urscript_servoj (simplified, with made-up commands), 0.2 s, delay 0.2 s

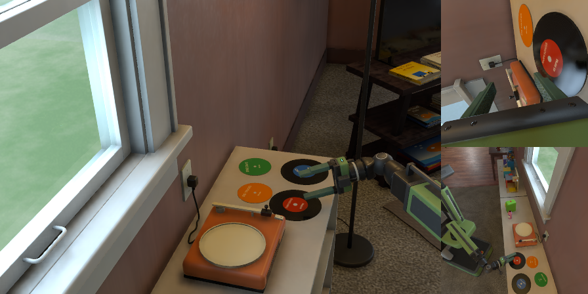R joints 23 57 78 -76 3, 733 -28 94, 59 78 -21, -12 -16 -98, 80. Torso joints 367. Camera -165 1141 1094, 64 -58 -50, -69 -73 -4
servoj([0.4041, 0.057, 1.3570, -1.3290, 0.0522])
rq_move(70)
set_torso([0.367])

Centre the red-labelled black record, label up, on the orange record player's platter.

servoj([0.3949, 0.064, 1.3089, -1.3229, 0.0663])
set_torso([0.366])
